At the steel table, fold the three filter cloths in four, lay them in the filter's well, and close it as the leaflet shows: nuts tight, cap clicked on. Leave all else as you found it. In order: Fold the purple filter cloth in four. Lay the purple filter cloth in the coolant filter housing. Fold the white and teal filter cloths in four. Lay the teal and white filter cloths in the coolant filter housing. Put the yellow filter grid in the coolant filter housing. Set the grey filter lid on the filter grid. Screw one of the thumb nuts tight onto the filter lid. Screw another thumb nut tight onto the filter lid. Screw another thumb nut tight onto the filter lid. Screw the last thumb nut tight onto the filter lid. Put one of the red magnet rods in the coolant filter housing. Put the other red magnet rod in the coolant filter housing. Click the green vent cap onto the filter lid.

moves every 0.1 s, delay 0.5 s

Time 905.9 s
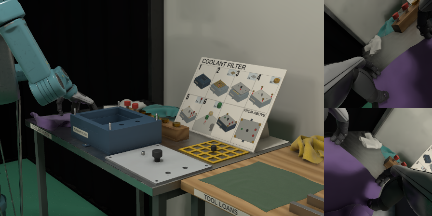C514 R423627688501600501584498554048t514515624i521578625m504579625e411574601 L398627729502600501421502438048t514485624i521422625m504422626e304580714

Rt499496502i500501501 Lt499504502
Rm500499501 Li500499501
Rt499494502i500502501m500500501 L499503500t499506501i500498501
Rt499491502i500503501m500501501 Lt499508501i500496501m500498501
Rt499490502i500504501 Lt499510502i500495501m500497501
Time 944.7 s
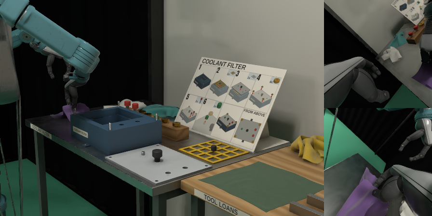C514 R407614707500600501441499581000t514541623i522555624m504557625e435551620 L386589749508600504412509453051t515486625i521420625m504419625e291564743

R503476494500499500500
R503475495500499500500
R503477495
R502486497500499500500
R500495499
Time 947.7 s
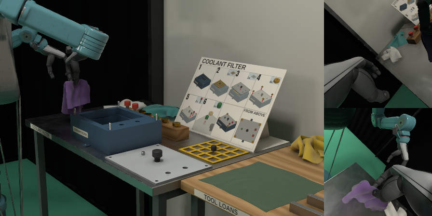C514 R413587699500600501438500579000t514541623i522555624m504557625e444540613 L386589749508600504412509453051t515486625i521420625m504419625e291564743

R526495468
R527499466
R527498467
R527498467
R525499468
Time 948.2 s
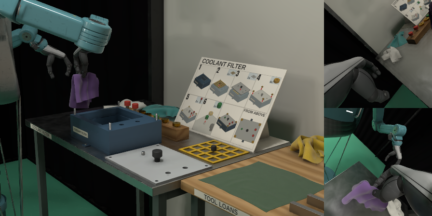C514 R424578686500600501438500579000t514541623i522555624m504557625e448534599 L386589749508600504412509453051t515486625i521420625m504419625e291564743

R521503474499500500500
R516507480
R513509484
R512509486
R508514491
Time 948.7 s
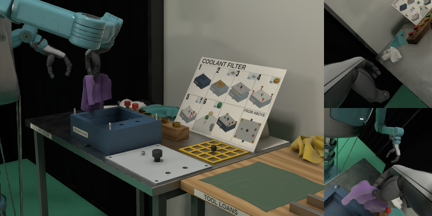C514 R437577670500600501438499579000t514541623i522555624m504557625e447529582 L386589749508600504412509453051t515486625i521420625m504419625e291564743

R503518496
R500520500
R500521500
R500521500e500504504
R500520499
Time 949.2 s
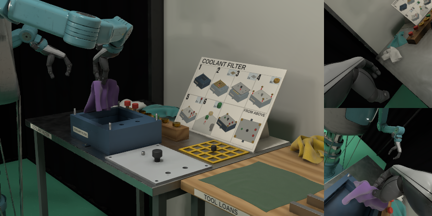C514 R446581659500600500438500579000t514541623i522555624m504557625e445528574 L386589749508600504412509453051t515486625i521420625m504419625e291564743

R501519500
R500519499
R500512500
hold
hold
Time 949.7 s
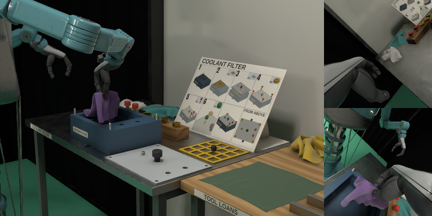C514 R447592658500600500438500579000t514541623i522555624m504557625e444531575 L386589749508600504412509453051t515486625i521420625m504419625e291564743

hold
hold
hold
hold
hold
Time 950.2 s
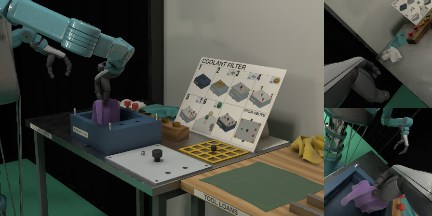C514 R447598658500600500438500579000t514541623i522555624m504557625e443533576 L386589749508600504412509453051t515486625i521420625m504419625e291564743

hold
hold
hold
hold
hold
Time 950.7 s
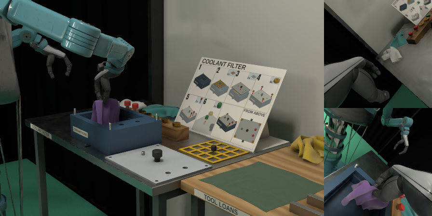C514 R447598658500600500438500579000t514541623i522555624m504557625e443533576 L386589749508600504412509453051t515486625i521420625m504419625e291564743

hold
R499510501
R498519503
R499518502
R501513499
R501510497
R502510496
R506507493
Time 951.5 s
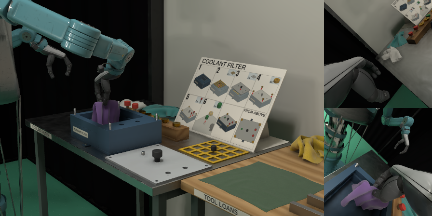C514 R446601658500600500438500579000t514541623i522555624m504557625e443534576 L386589749508600504412509453051t515486625i521420625m504419625e291564743

R510504488
R511503485
R511504485
R511504486
R511504486
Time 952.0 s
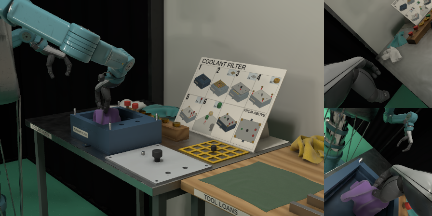C514 R447608657500600500438500578000t514541623i522555624m504557625e442537577 L386589749508600504412509453051t515486625i521420625m504419625e291564743

R510506487
R509508488
R509509489
R508509489
R508509489
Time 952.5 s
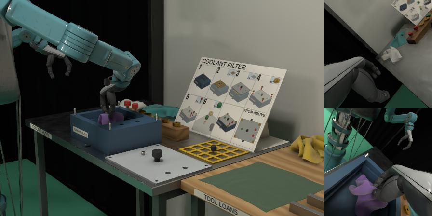C514 R452609651500600500438500579000t514541623i522555624m504557625e441537574 L386589749508600504412509453051t515486625i521420625m504419625e291564743

R508508490
R505505494
hold
hold
R500500500
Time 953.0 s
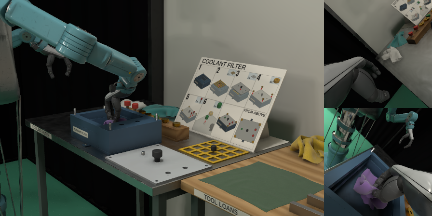C514 R458614644500600500438500579000t514541623i522555624m504557625e440537573 L386589749508600504412509453051t515486625i521420625m504419625e291564743

R500499500
R500492500
R500484501
R499480502
R499480501e503488495
R499482500
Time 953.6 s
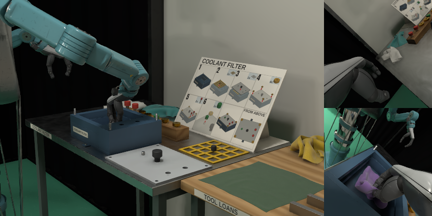C514 R460616642500600500438500579000t514541623i522555624m504557625e440538573 L386589749508600504412509453051t515486625i521420625m504419625e291564743

R500483499
R501483499
R502483499
R501483499
R501485499
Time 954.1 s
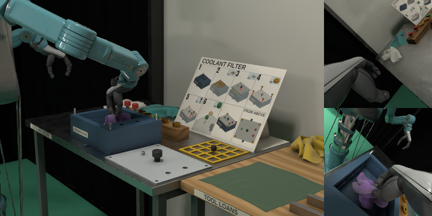C514 R459607642500600500438500579000t514541623i522555624m504557625e441534571 L386589749508600504412509453051t515486625i521420625m504419625e291564743

R503491495
R506497492
R507501491
R507501491
R507501491
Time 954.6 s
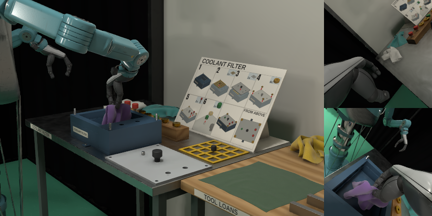C514 R460598642500600500438500579000t514541623i522555624m504557625e441530568 L386589749508600504412509453051t515486625i521420625m504419625e291564743

R506501492
R504505494
R502507497
R501505500
hold
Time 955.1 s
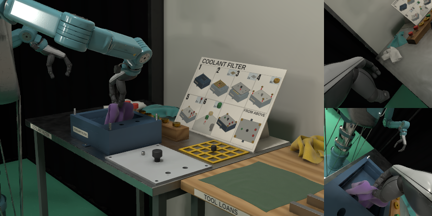C514 R463597637500600500438500579000t514541623i522555624m504557625e441528566 L386589749508600504412509453051t515486625i521420625m504419625e291564743

hold
hold
hold
hold
R499505501
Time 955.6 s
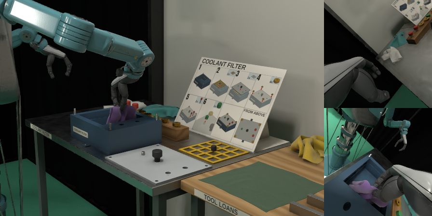C514 R465599635500600500438500579000t514541623i522555624m504557625e440529566 L386589749508600504412509453051t515486625i521420625m504419625e291564743

R498509502
R494510507
R491509512
R489509515499500499500
R488509515497500498500
R489508514496500497500
R489508514496500497500
R489509514497500497500e504502510
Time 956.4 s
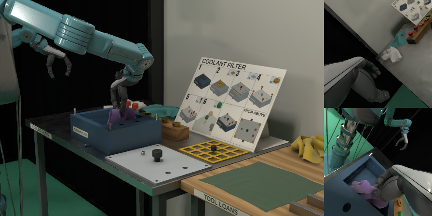C514 R463602637500600500438500579000t514541623i522555624m504557625e440531568 L386589749508600504412509453051t515486625i521420625m504419625e291564743

R490511513497500497500
R491511513497500497500
R490512512496500497500
R490512512496500497500
R491512511497500497500
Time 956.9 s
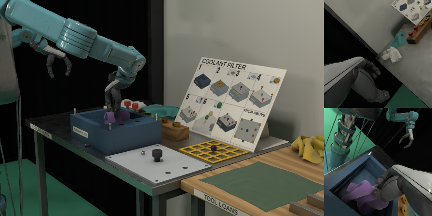C514 R458606644504600495438506578000t514541623i522555624m504557625e441534572 L386589749508600504412509453051t515486625i521420625m504419625e291564743

R495507507498500498500
hold
R500500500
hold
hold
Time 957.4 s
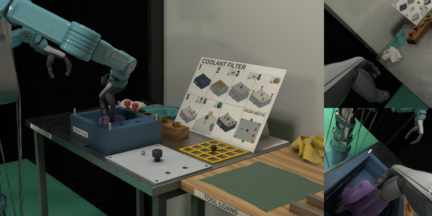C514 R452613651509599488439515578000t514541623i522555624m504557625e443536578 L386589749508600504412509453051t515486625i521420625m504419625e291564743

R498500502
R496501505
R496502506
R496502505
R497501503
hold
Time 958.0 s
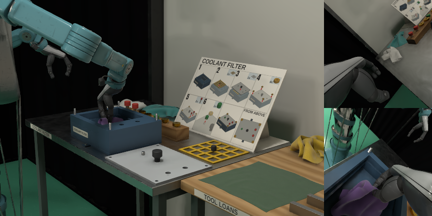C514 R451615653511598486439517577000t514541623i522555624m504557625e443538580 L386589749508600504412509453051t515486625i521420625m504419625e291564743

hold
hold
Rt503510496i499492497
R501500500t502509497i499493498m500496499
Rt502507498i499494499m500497499
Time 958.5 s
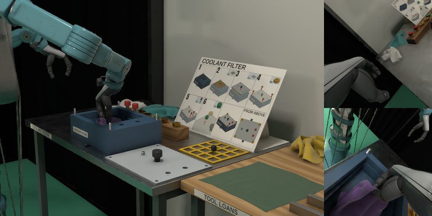C514 R449615655511598486439517577000t514541623i522555624m504557625e443539581 L386589749508600504412509453051t515486625i521420625m504419625e291564743

Rt502502499i499498499m500499499
R500500499t501494501i500505500m500504500
Rt501491501i500507500m500505500
Rt501491502i500508501m500505501
Rt501495501i500504501
R501500500t500496500i500504500m500504500
Ri500502500m500504500
Rt500498500
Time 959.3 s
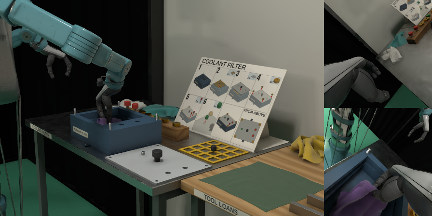C514 R449615655511598486439517577005t514538623i521557624m504559625e443539581 L386589749508600504412509453051t515486625i521420625m504419625e291564743

hold
Rt500497500i500503500m500505500
R500499500m500506500
hold
Rm500506501
